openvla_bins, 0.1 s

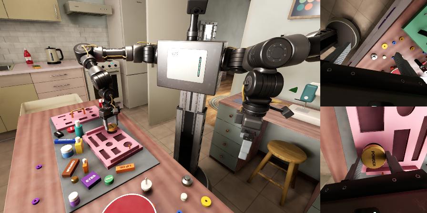R -290 115 920, -2 90 43, -60 34 -72, 58. L 280 126 515, -1 90 43, -46 38 -80, 110. Base. Camera 1413, 2 -90 -43

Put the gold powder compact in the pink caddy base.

127 130 129 128 129 128 125 128 128 128 128 128 128 255 128 128 128
